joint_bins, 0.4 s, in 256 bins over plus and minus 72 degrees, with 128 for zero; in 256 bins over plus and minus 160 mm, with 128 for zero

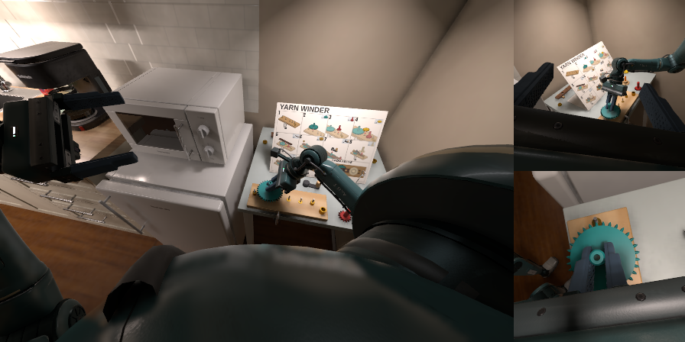R joints -5 33 1 115 -126 79 -36, 409 -252 910, 36 43 -83, 78 -63 1, 14. L joints 35 10 -1 113 97 -89 126, 413 51 1260, -2 -100 -7, -92 4 -38, 110. Torso joints 496. Base. Head -28 49. Camera 99 -36 1422, 59 -31 -75, -46 -89 0

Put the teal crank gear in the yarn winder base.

126 128 128 126 128 126 126 0 128 128 128 128 128 128 128 255 128 128 128 128 128 128
